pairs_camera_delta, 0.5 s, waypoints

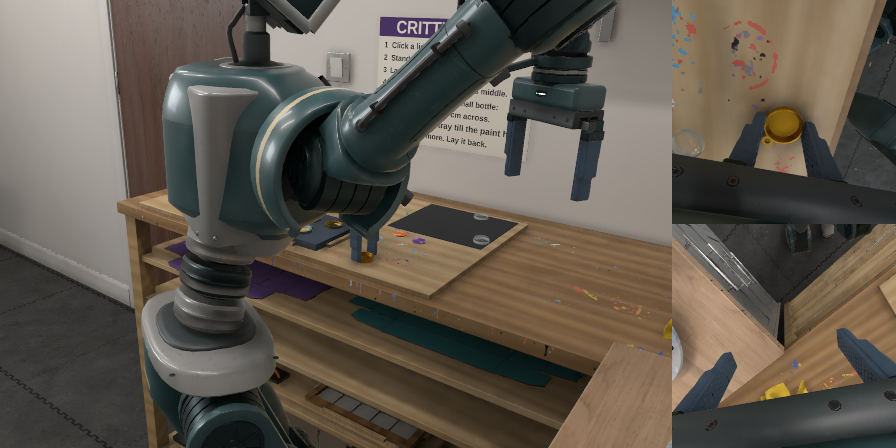R 266 -59 768, -2 94 34, -42 -31 85, 110. L 58 57 1240, -2 94 34, -68 24 -70, 40. Base. Camera 500, 2 -94 -34

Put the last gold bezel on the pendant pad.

L: position x=-8 y=-33 z=+14 rotation rx=-0.1 ry=+4.7 rz=+1.7 grip=-4 | base forward=+0 left=+0 turn_left=+0.0
